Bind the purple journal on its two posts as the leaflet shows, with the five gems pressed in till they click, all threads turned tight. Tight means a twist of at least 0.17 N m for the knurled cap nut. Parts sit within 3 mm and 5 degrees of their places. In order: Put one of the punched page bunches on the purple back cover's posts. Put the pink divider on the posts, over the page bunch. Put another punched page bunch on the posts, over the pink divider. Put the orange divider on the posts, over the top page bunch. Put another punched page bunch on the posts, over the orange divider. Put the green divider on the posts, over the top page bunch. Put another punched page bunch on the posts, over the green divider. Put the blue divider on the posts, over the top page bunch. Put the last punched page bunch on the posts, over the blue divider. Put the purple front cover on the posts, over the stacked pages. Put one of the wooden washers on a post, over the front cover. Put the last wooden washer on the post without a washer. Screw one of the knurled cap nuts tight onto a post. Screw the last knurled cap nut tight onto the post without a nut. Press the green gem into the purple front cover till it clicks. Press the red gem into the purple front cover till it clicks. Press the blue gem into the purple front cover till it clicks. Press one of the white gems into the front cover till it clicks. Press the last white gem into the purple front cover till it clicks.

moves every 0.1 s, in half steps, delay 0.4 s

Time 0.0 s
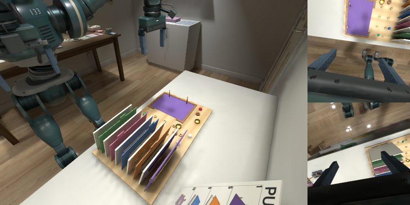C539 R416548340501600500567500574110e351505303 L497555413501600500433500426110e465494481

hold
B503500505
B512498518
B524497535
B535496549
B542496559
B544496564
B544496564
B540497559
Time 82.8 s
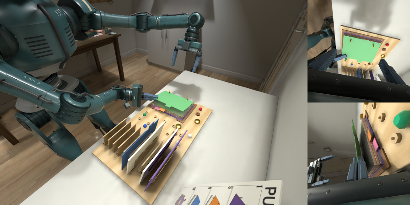C539 R503613402599512495487598483001e433574339 L535583424477593470579500439110e483541478

hold
R496500500
R492500500
R484500500
R472500502
R466498502e498502496
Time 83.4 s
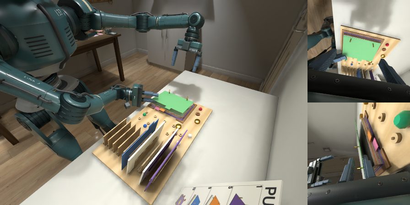C539 R503613402599513495486598483022e433573339 L535583424477593470579500439110e483541478

R464494500e500500496
R472466498496500502500
R490422496492500504500
R504392488490498504500e530444462
R508386474486492504500e532428448
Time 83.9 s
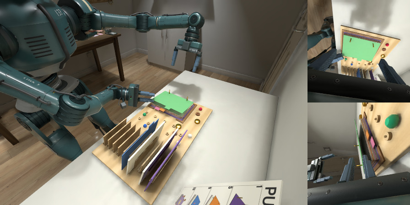C539 R497613402599513495486598483022e433574337 L535583424477593470579500439110e483541478

R506398452482484504500e522418420
R502416424476474500500
R500434402472466498500
R498450392470462496500
R494458392470460496500e422392360
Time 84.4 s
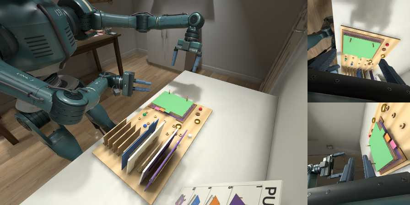C539 R494591399599516497484595475022e438563328 L535583424477593470579500439110e483541478

R492464396472462496500e406398380
R490470400474464496500e392420400
R490478406474464496500e386446418
R486486412474464496500e388466436
R484492416476466496500
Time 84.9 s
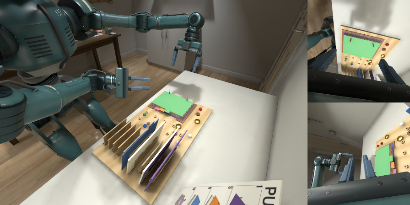C539 R494573373596517524498585447022e428536292 L535583424477593470579500439110e483541478

R484498430480470498500
R488502450484478498500
R490504462486482498500
R492504466488484500500
R490506458486484500500
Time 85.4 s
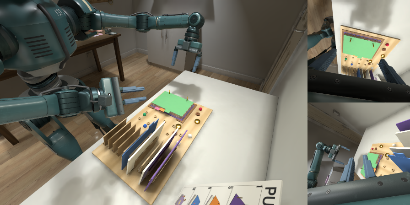C539 R490568347584522549523568431022e398522271 L535583424477593470579500439110e483541478

R488506452486482498500
R486504448486478498500
R482506434480472496500
R478514414472464494500
R474526402470460494500
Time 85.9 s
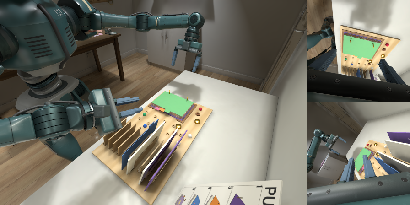C539 R487569335575530559536557426022e381537266 L535583424477593470579500439110e483541478

R472540402472460496500
R472552412474464496500
R476556424474468496500e524500502
R482546444480476498500
R490528464488484500500
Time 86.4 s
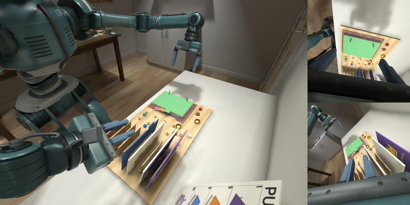C539 R481573313557542571558540429022e375543267 L534583424477593470579500439110e483541478

R494516482494492500500
R498506494
R500502500498500500500
hold
R500500500500500500491
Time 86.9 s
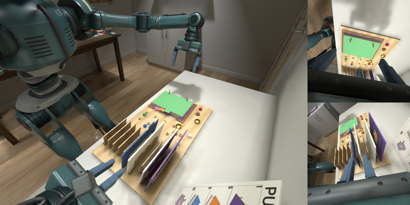C539 R475585295539555574576525441022e380545268 L535583424477593470579500439110e483541478

R502502504
R506504508
R510510518
R512518526498500498500
R514520530
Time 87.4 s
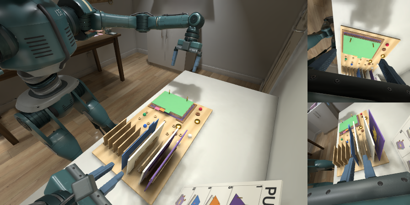C539 R475586294539555574577524441018e380545268 L535583424477593470579500439110e483541478

R516522532
R516524534
R516524532
R516522530
R516520528
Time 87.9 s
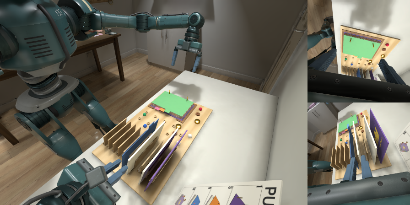C539 R478589299539556573577523441013e382546268 L535583424477593470579500439110e483541478

R512516522
R508512514
hold
hold
hold
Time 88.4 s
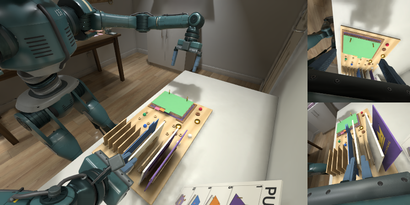C539 R482595308539556573577523441013e387550270 L535583424477593470579500439110e483541478

R500500500500500498487
hold
R500500500500500500500
hold
hold
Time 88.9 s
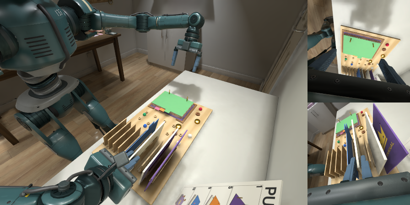C539 R483597310539556573577523441013e388551271 L535583424477593470579500439110e483541478

hold
Re502492498
Re504476494
Re508470494
R500500498e508468494
Re508466494
